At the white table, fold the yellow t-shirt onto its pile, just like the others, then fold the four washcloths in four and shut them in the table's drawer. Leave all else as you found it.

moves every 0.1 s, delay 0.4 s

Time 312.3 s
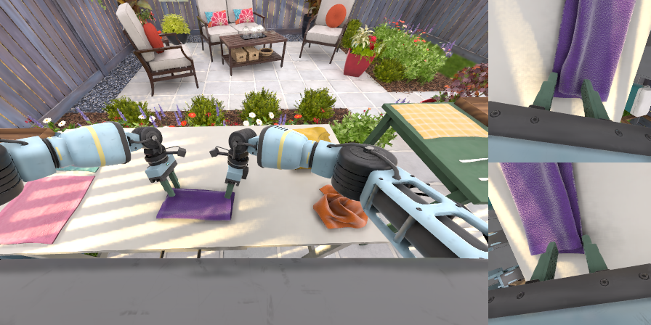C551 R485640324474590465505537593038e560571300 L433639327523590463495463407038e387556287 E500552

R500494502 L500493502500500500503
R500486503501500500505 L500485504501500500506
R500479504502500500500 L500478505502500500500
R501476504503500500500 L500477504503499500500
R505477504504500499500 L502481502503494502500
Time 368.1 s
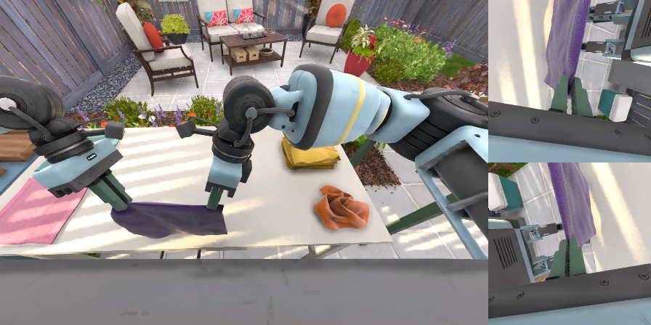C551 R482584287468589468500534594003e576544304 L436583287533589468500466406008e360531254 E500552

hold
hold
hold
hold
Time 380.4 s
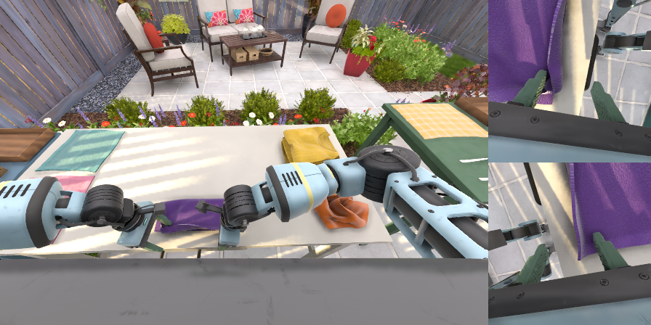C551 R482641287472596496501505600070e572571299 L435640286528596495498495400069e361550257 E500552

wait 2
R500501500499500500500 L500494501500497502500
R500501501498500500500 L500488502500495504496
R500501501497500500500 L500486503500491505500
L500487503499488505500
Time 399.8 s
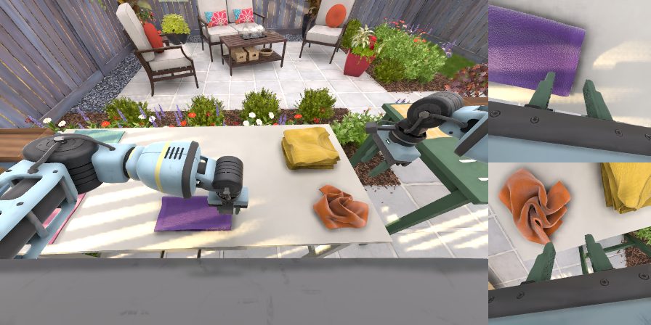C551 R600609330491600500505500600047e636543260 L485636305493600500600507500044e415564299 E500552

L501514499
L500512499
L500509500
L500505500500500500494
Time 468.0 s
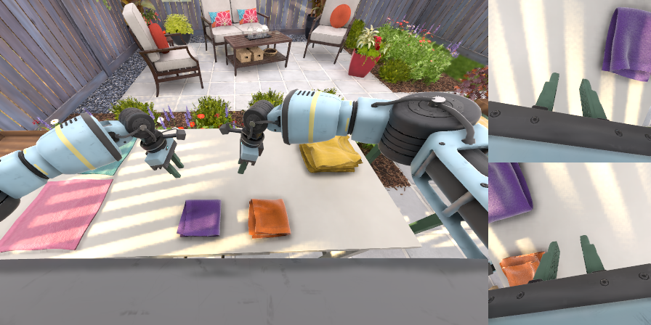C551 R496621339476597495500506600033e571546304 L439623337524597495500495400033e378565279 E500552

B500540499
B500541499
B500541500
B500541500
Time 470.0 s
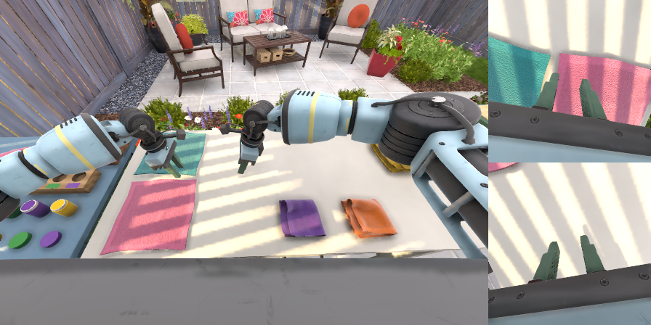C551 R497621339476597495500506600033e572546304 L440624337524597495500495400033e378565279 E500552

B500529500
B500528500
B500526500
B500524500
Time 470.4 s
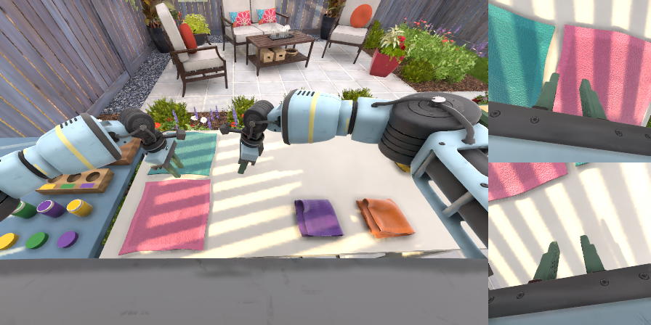C551 R497621339476597495500506600033e572546304 L440624337524597495500495400033e378565279 E500552

B500523500
B500522500
B500520500
B500518500
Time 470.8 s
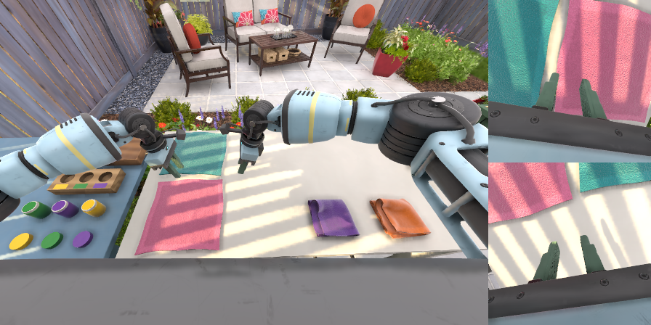C551 R497621339476597495500506600033e572546304 L440624337524597495500495400033e379565279 E500552

B500517500
B500515500
B500513500
B500511500
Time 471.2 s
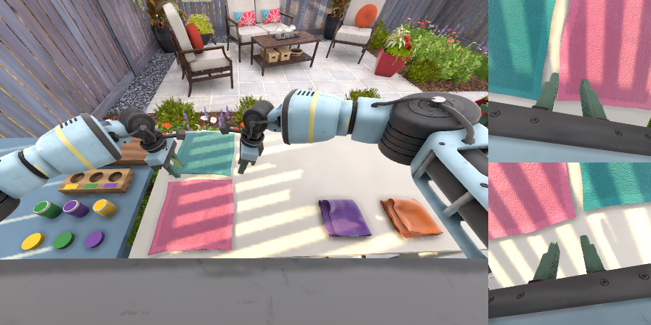C551 R497621339476597495500506600033e573546304 L440624337524597495500495400033e379565279 E500552

B500510500
B500508500
B500506500
B500505500
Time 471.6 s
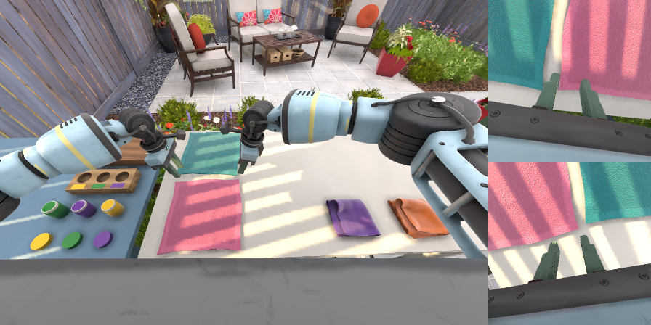C551 R497621339476597495500506600033e573546304 L440624337524597495500495400033e380565279 E500552

hold
hold
hold
R501501500
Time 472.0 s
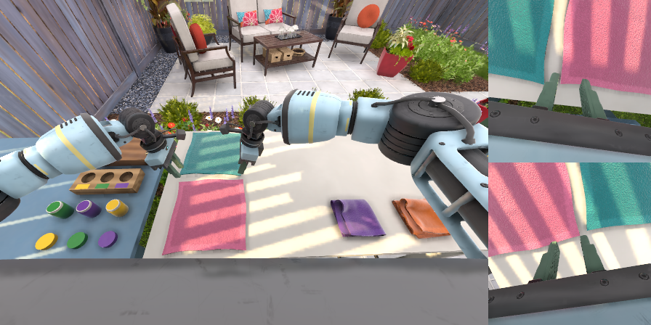C551 R497621339476597495500506600033e573546304 L440624337524597495500495400033e380565279 E500552

R499505500 L499504500
R499510501 L498509500
R498516502 L498514500
R498520502 L498516500
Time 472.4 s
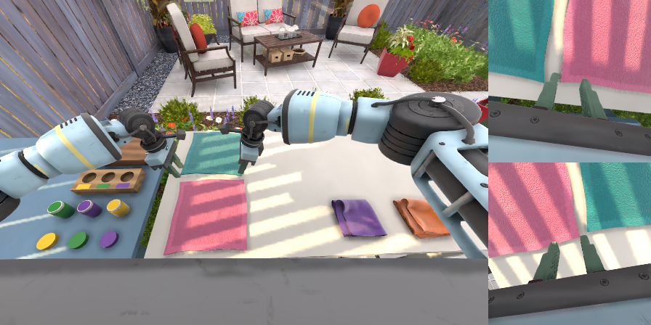C551 R496621339476597495500506600033e573546304 L439623337524597495500495400033e380565279 E500552

R498522502 L498518500
R499522502500500500497 L497518500500500500497
R499522502 L497518500500500500497
R498521503 L497518500
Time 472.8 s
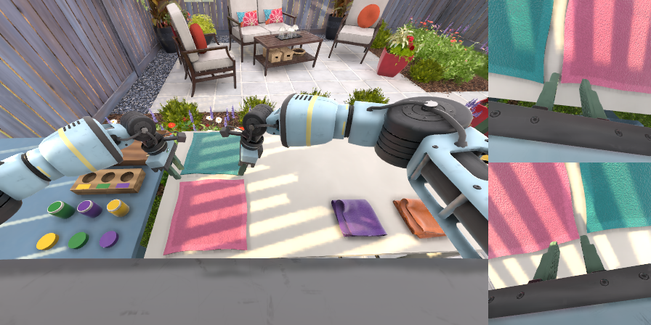C551 R496626339476597494499506600033e571550304 L439628337524597495500495400033e380567278 E500552

R498517502 L498515499
R499512501 L498510500
R500507501 L499505500
hold
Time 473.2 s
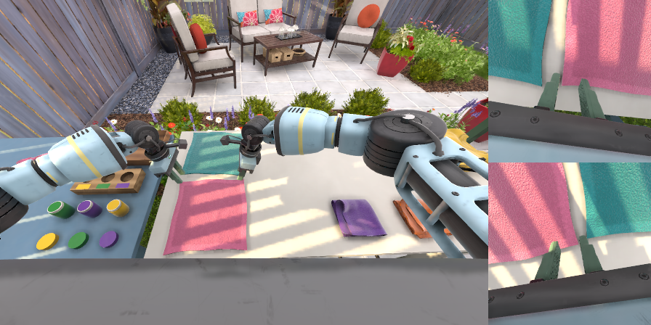C551 R495636340476597494499506600030e568556304 L438636337524597495500495400030e381570277 E500552

hold
hold
R500504500 L500505500
R500509500 L499510501
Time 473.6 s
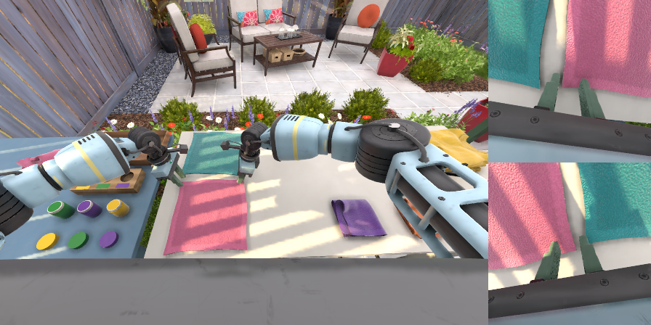C551 R495641341476597494499506600030e567559303 L437640337524597495500495400030e381571277 E500552

R499512499 L499512501
R500511499501500500494 L500510501500500500494
R500506497 L501506499
R501502495 L500502496500500500494
R501503494499500500494 L500502494
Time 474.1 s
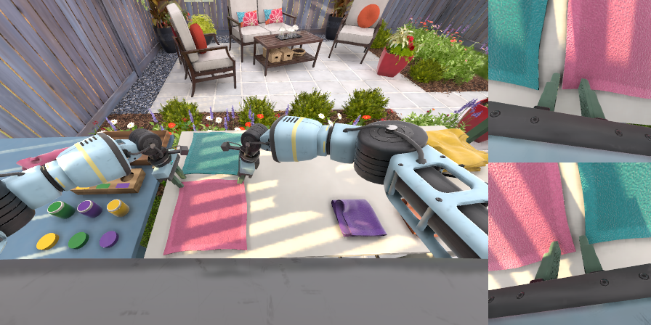C551 R495643341476597494499506600030e566561303 L437642337524597495500495400030e382573277 E500552

R501503494 L500502494500500500494
R500503494499500500494 L500502494
R500503494 L499502495
L499502496
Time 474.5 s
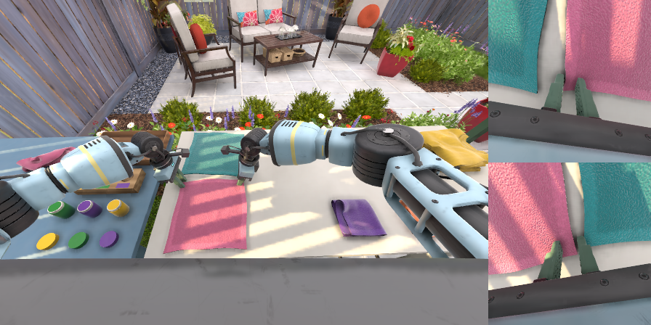C551 R495645340476597495499504600019e567561303 L437644336524597495500495400018e382573277 E500552

hold
hold
R500503498500500500495 L499502499500499500495
hold
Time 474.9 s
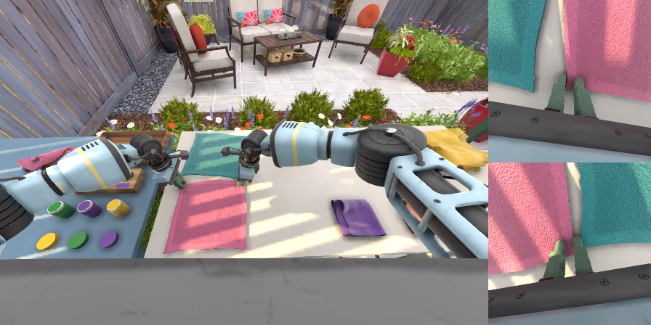C551 R495645338475597495499505600014e568561303 L437644335524597495500495400014e381573276 E500552

R501503498499500499497 L500502499499500500497
R501503499
R500503499499500500497 L500503500500500500497
hold
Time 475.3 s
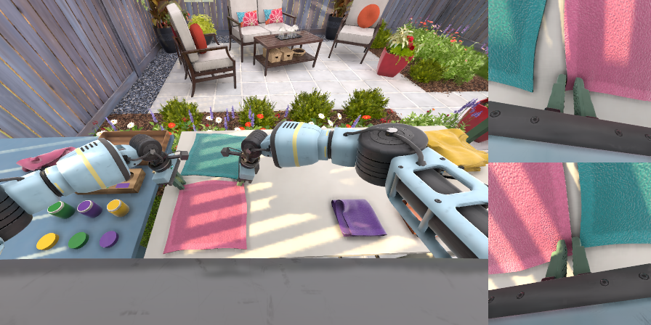C551 R495645338475597496500504600010e568561303 L437644334525597496501495400009e380573275 E500552

hold
hold
hold
R501503499500499499504 L500503500500500501504
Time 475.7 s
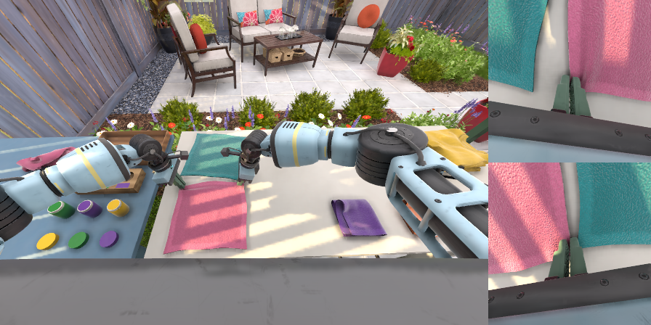C551 R495645338475597495500505600004e568561303 L437644334525597496501495400004e381573276 E500552

hold
hold
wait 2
R500499499 L500498499
R500494498 L500493498
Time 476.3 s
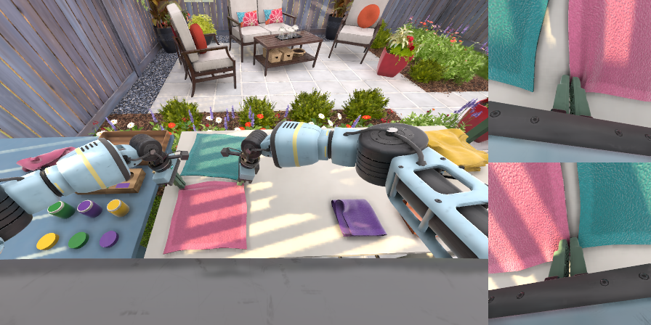C551 R495645338476597495499505600004e568561303 L437644334524597496501495400004e381573276 E500552

R500486496 L500486496
R500481494500500500504 L501481494500500500504
R500479491 L501479492
R501480489 L501480490
R501484490e507485501 L501484491
R501489492 L500489493
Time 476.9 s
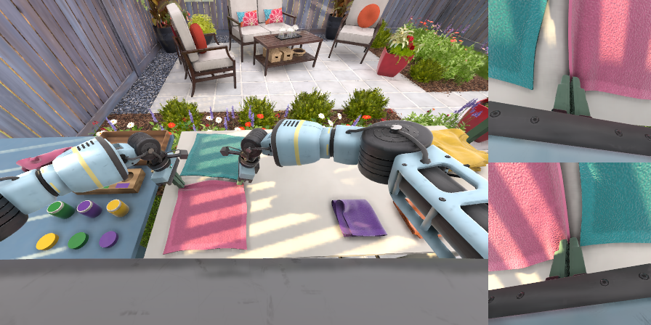C552 R495640336476597495499505600003e570557303 L437640333524597496501495400003e379571274 E500552

R500495495 L500495496
hold
hold
R500500500
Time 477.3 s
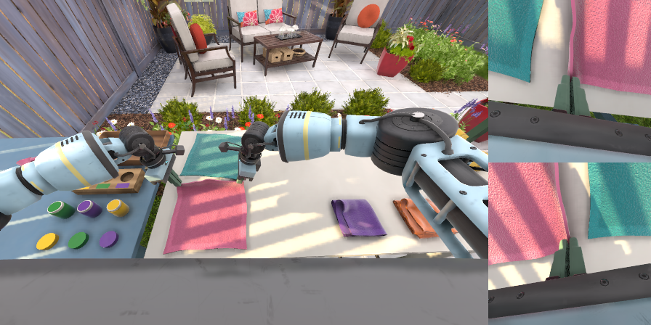C551 R495633332476597495499505600003e573551304 L438632329524597496501495400003e376568273 E500552

L500500500
hold
R500497498 L501496497
R501493495 L501492494
R502488491 L501488489
R502485487501500500500 L502486485501500500500
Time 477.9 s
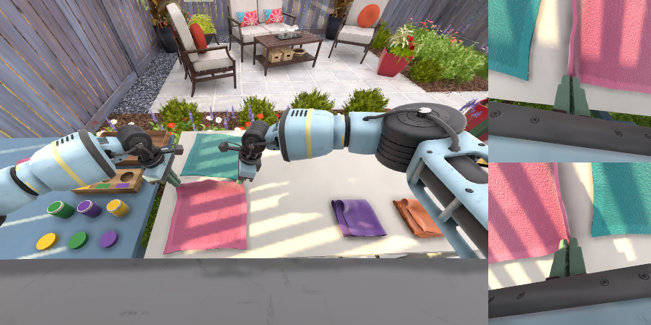C551 R495632331476597495499505600003e574551304 L438631328524597496501495400003e375568273 E500552

R502485485502500500500 L502485482
R501487483502500500500 L502486481502500500500
R502488482503500500500 L501488481504500499500
R501489482505500500500 L501490482505500499500
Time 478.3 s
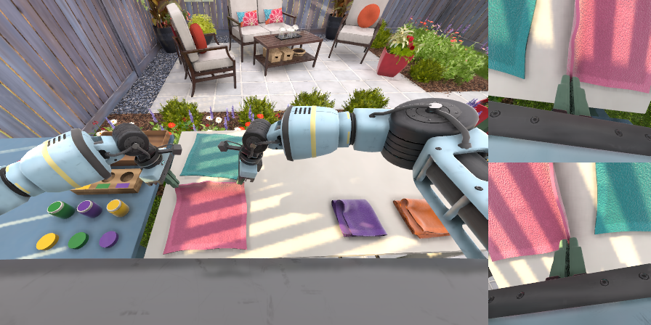C551 R496627328476597496499504600003e576547304 L438626324524597496501496400003e373566270 E500552

R501492484505500500500 L501492484505500500500
R501495488503500500500 L502494488504500500500e493493492
R501498493 L501497494
R500499498501500500500
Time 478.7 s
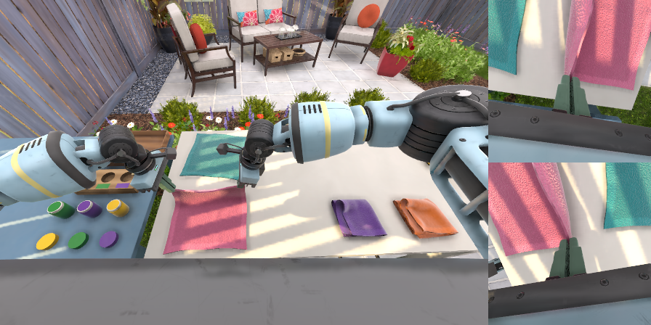C551 R496621320476597501499498600003e580542303 L439621316524597502501502400003e368563264 E500552

R500500500
hold
hold
B491500500
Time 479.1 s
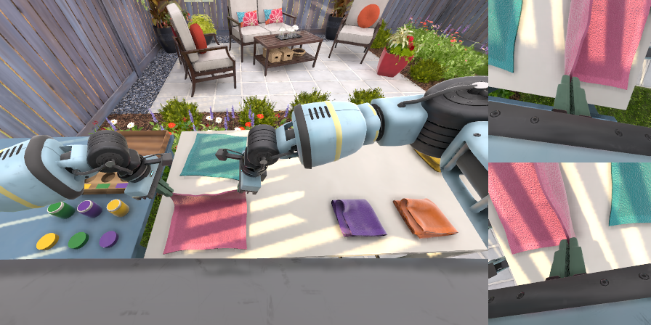C551 R497620317476597505499495600003e581540303 L439619313524597505501505400003e366561262 E500552

B477500500
L500499496 B465500500
B462500500
B470500500
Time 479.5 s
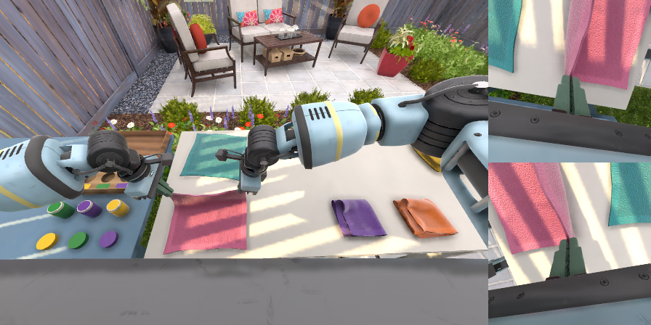C552 R497620316476597505499495600003e581540301 L439619312524597505501505400003e366561261 E500552

B486500500
hold
hold
hold
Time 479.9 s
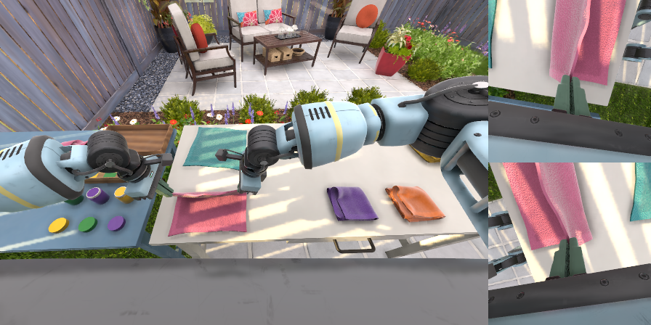C551 R497619317476597506499494600003e581540305 L439619313524597506501506400003e366561264 E500551

hold
hold
hold
hold
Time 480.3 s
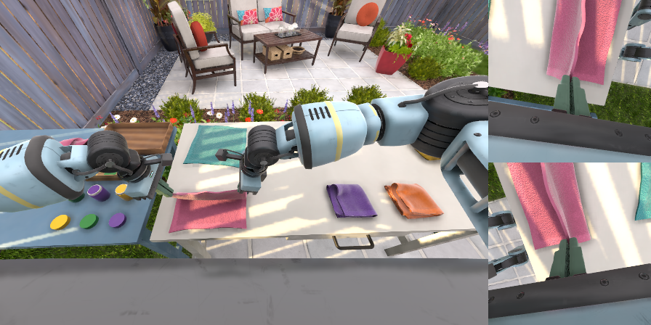C552 R497620316476597505499495600003e581540302 L439619312524597505501505400003e366561261 E500552

R501502495502500500500 L500502495502500500500
R501505489505500500500 L501505489505500500500
R502509484508500500500 L501509484508500500500
R502511482509500500500 L502511482509500500500
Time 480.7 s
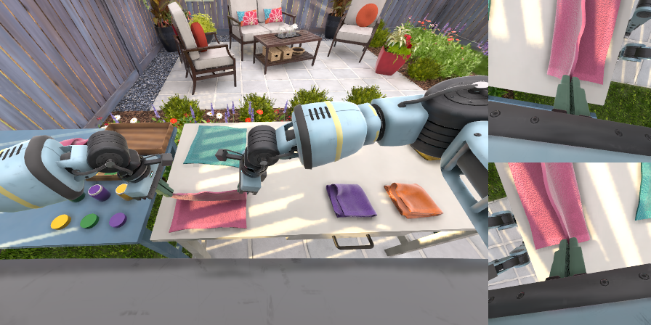C552 R497620317476597505499495600003e581540302 L439619312524597505501505400003e366561262 E500552

R501513481509500500500 L502513481509500500500
R500515482508500500500 L501514482508500500500
R500516483507500500500 L500515483507500499500
R500517484506500500500e493514501 L500517484507500499500
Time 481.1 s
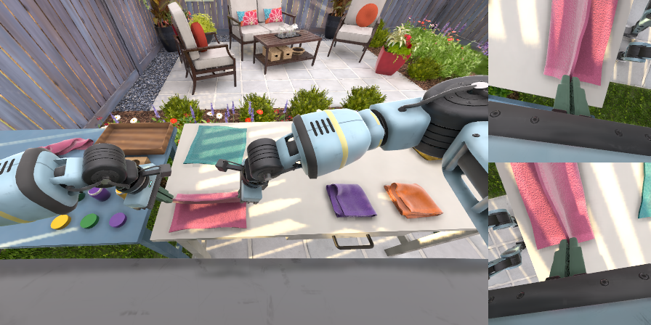C551 R497623311476596515499484599003e581540303 L440623306524596515501515401003e363562256 E500552

R500516486506500501500e493514501 L500517486506500500500
R500516487505500501500 L500516488505500500500
R500516489504500500500 L501515489504500500500
R500514492503500500500 L501513491503500500500
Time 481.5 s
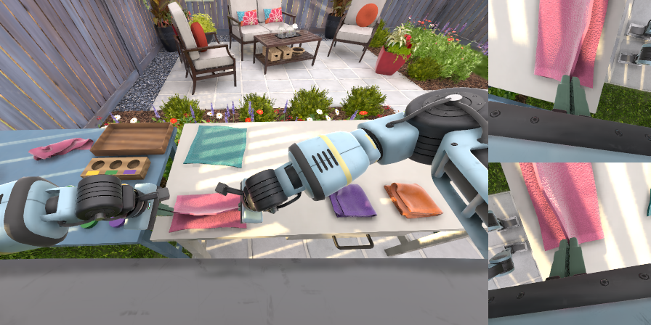C551 R497630303476594526499473596003e579546303 L440630299524593526501527404003e360563249 E500552

R500512494502500500500 L500512493502500500500
R500508496502500500500 L500508496
R500504498 L500504499501500500500
L500501500
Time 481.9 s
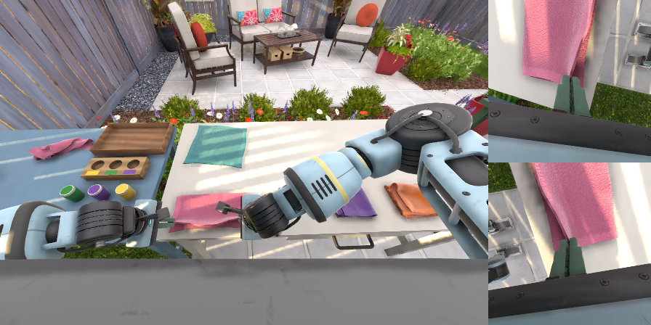C551 R497637298475592531499467595003e577553303 L440636294524592532501533405003e360565246 E500552

hold
hold
R500503499 L500503499
R500505498500500500510 L500504498500500500510
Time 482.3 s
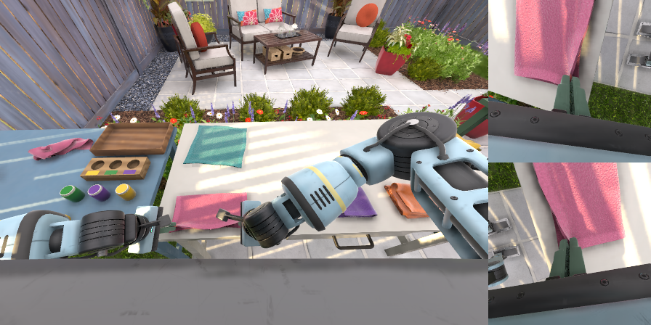C551 R497639297475591533499466594003e576555303 L440638293524591533501534406003e360566245 E500552

R500503497500500500508 L500503498500500500508
R500500497500500500519 L500500497500500500515
R500499496 L500499496
R500498495500500500518 L499498495500500500523
R500497495 L499497495
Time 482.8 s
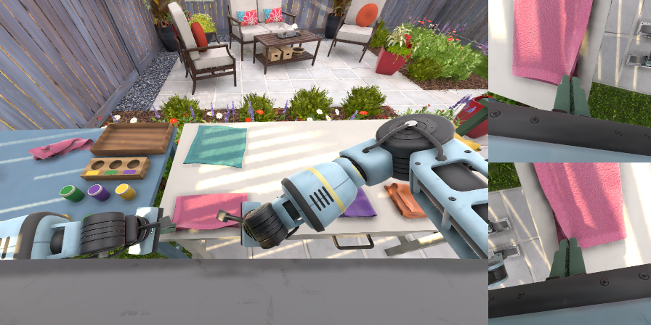C551 R497640297475591533499466594010e576556303 L440639292524591533501534406012e360567244 E500552

R500497494500500500510 L500497494500500500509
R500497492 L501497493
R500496491499500500503e497497501 L500496491499500500504
R500496490498500500500e497496501 L500496489498500500500
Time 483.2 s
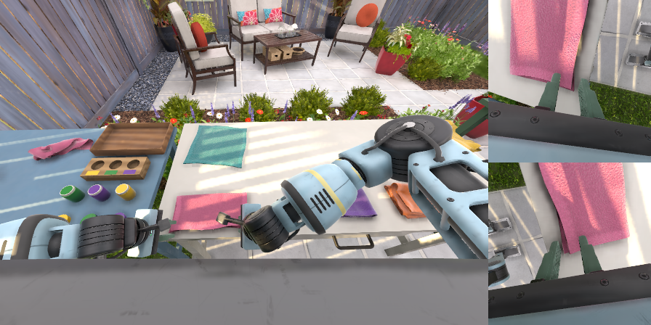C551 R497640295475591533499466594035e576556303 L440639291524591533501534406035e359566243 E500552

R500496489496500500500 L500496489496500500500
R500492494494500500500 L500492494495500500500
R501487501493500500500 L500486501493500500500
R501482506490500499500 L500482507490500500500
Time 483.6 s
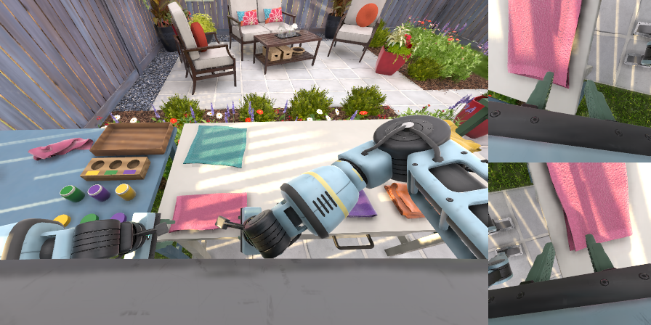C551 R497638291475591532499466594048e575556303 L440637287524592532501533406048e358565242 E500552

R501479508488500499497 L500480509488499501497
R502480511490500500500 L501483510491494501500e505496517
R503486510494500500500 L502489510494489501500e506499516
R503493507 L502495507497491501500
